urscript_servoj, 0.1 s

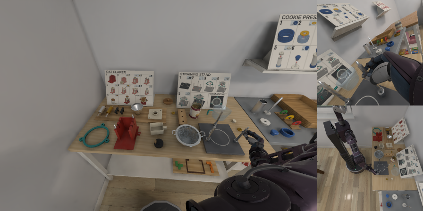R joints 36 97 -116 100 -40 -73 -111, 244 -612 926, 94 -19 -29, -20 -98 0, 5, tips 19 29 104, 24 47 105, 6 46 105, -8 36 47, -18 35 43. Torso joints 710. Base. Head -23 42. Camera 124 -32 1438, 69 -29 -67, -39 -92 0
servoj([0.6206, 1.6976, -2.0185, 1.7465, -0.7032, -1.2699, -1.9379])
rq_move(239)
set_thumb([0.019, 0.029, 0.104])
set_index([0.024, 0.047, 0.105])
set_middle([0.006, 0.046, 0.105])
set_ring([-0.008, 0.036, 0.047])
set_little([-0.018, 0.035, 0.043])
set_torso([0.710])
set_base([0.000, 0.000, 0.0000])
set_head([-0.4038, 0.7324])

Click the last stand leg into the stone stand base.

servoj([0.6233, 1.7158, -2.0057, 1.7612, -0.7018, -1.2430, -1.9525])
rq_move(255)
set_thumb([0.017, 0.060, 0.089])
set_index([0.017, 0.032, 0.098])
set_middle([0.004, 0.033, 0.097])
set_ring([-0.008, 0.035, 0.047])
set_little([-0.018, 0.034, 0.044])
